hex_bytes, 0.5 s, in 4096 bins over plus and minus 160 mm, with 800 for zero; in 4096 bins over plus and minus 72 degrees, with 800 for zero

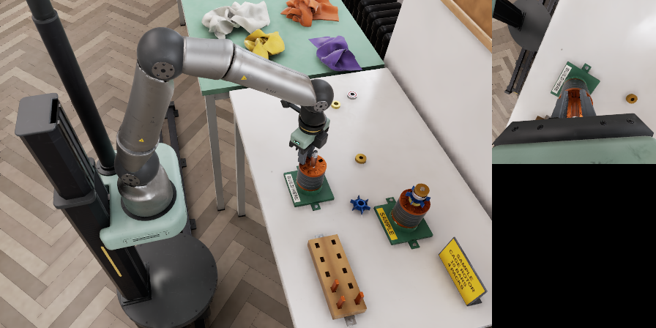R 162 852 690, 0 100 0, 67 0 74, 22. Base. Camera 976, 0 79 61, 100 0 0

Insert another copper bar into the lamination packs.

801800670800800800CCA800800800
